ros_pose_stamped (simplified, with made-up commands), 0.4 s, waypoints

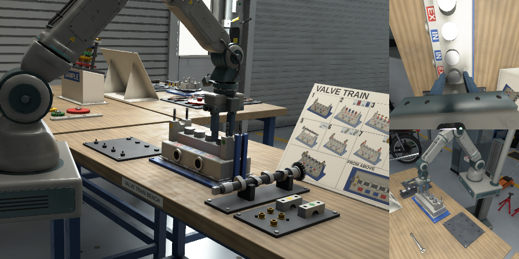R 579 86 944, -1 0 -100, 95 32 -1, 43. Base. Camera 50 -1123 1244, 34 92 -21, 94 -34 4
pose: {position: {x: 0.5786, y: 0.0863, z: 0.9442}, orientation: {x: -0.582, y: -0.813, z: 0.003, w: 0.003}}
gripper: {position: 0.0432}
base: {forward: 0.0000, left: 0.0000, turn_left: 0.000}

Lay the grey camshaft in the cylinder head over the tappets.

pose: {position: {x: 0.5795, y: 0.0802, z: 1.0018}, orientation: {x: -0.603, y: -0.797, z: 0.003, w: 0.002}}
base: {forward: -0.0001, left: 0.0000, turn_left: 0.000}
